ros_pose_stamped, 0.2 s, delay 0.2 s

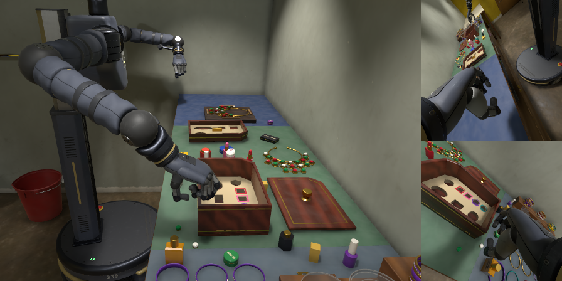R 270 -747 887, 5 0 -100, 99 -13 5, 16, tips 17 25 106, 17 69 108, 6 44 74, -10 41 66, -21 39 60. L 406 393 938, -1 -5 -100, 10 99 -5, 16, tips 17 -25 106, 17 -69 107, 6 -43 74, -10 -40 66, -22 -39 60. Base. Camera 144 -1320 1290, 24 89 -39, 97 -26 2
right_pose: {position: {x: 0.2702, y: -0.7471, z: 0.8873}, orientation: {x: 0.753, y: 0.658, z: 0.019, w: 0.019}}
right_gripper: {position: 0.0163}
right_thumb: {thumb_x: 0.0166, thumb_y: 0.0251, thumb_z: 0.1064}
right_index: {index_x: 0.0170, index_y: 0.0690, index_z: 0.1077}
right_middle: {middle_x: 0.0062, middle_y: 0.0437, middle_z: 0.0743}
right_ring: {ring_x: -0.0096, ring_y: 0.0405, ring_z: 0.0663}
right_little: {little_x: -0.0210, little_y: 0.0388, little_z: 0.0597}
left_pose: {position: {x: 0.4060, y: 0.3930, z: 0.9377}, orientation: {x: -0.050, y: -0.998, z: 0.025, w: 0.002}}
left_gripper: {position: 0.0160}
left_thumb: {thumb_x: 0.0173, thumb_y: -0.0250, thumb_z: 0.1061}
left_index: {index_x: 0.0171, index_y: -0.0686, index_z: 0.1074}
left_middle: {middle_x: 0.0062, middle_y: -0.0435, middle_z: 0.0745}
left_ring: {ring_x: -0.0103, ring_y: -0.0405, ring_z: 0.0661}
left_little: {little_x: -0.0216, little_y: -0.0387, little_z: 0.0596}
base: {forward: 0.0000, left: 0.0000, turn_left: 0.000}

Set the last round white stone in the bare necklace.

right_pose: {position: {x: 0.2609, y: -0.7763, z: 0.8374}, orientation: {x: 0.761, y: 0.648, z: 0.016, w: 0.020}}
right_thumb: {thumb_x: 0.0166, thumb_y: 0.0250, thumb_z: 0.1065}
right_index: {index_x: 0.0170, index_y: 0.0688, index_z: 0.1077}
right_middle: {middle_x: 0.0061, middle_y: 0.0438, middle_z: 0.0745}
right_little: {little_x: -0.0207, little_y: 0.0388, little_z: 0.0597}
left_pose: {position: {x: 0.4061, y: 0.3929, z: 0.9379}, orientation: {x: -0.051, y: -0.998, z: 0.025, w: 0.002}}
left_gripper: {position: 0.0161}
left_thumb: {thumb_x: 0.0173, thumb_y: -0.0248, thumb_z: 0.1062}
left_index: {index_x: 0.0170, index_y: -0.0684, index_z: 0.1074}
left_middle: {middle_x: 0.0061, middle_y: -0.0435, middle_z: 0.0741}
left_little: {little_x: -0.0213, little_y: -0.0387, little_z: 0.0597}
